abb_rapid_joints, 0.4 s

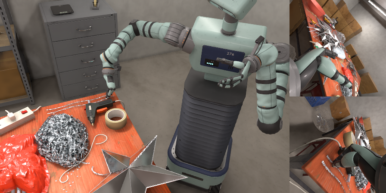R joints -39 64 36 115 109 -49 -53, 340 -511 13, 24 -24 -94, 70 71 0, 0, tips 11 34 106, 14 41 105, 5 37 61. L joints 65 15 -9 143 68 -123 173, 464 13 377, 31 -95 4, -90 -28 33, 81, tips 13 10 103, 18 -89 104, 3 -89 105. Torso joints 136. Camera 1227 24 825, -74 -27 -62, -36 93 2
T_ROB_R: MoveAbsJ [-39.0,64.5,36.3,115.2,109.4,-48.9,-52.7], vmax, fine, tool0;
T_ROB_R: g_MoveTo 0.0;
T_ROB_R: Set_thumb [11.1,34.3,105.8];
T_ROB_R: Set_index [14.2,41.4,104.9];
T_ROB_R: Set_middle [5.2,36.6,60.6];
T_ROB_L: MoveAbsJ [64.8,14.6,-9.0,143.4,67.9,-122.8,172.5], vmax, fine, tool0;
T_ROB_L: g_MoveTo 80.6;
T_ROB_L: Set_thumb [12.7,10.3,103.3];
T_ROB_L: Set_index [17.8,-89.0,104.3];
T_ROB_L: Set_middle [3.4,-89.5,105.3];
Set_torso [136.2];

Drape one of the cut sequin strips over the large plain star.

T_ROB_R: MoveAbsJ [-43.6,61.0,37.8,121.8,105.3,-47.4,-50.4], vmax, fine, tool0;
T_ROB_R: g_MoveTo 0.3;
T_ROB_R: Set_thumb [13.2,43.7,103.7];
T_ROB_R: Set_index [15.5,35.5,103.6];
T_ROB_R: Set_middle [5.2,36.8,58.8];
T_ROB_L: MoveAbsJ [64.8,14.6,-9.0,143.5,68.0,-122.8,172.6], vmax, fine, tool0;
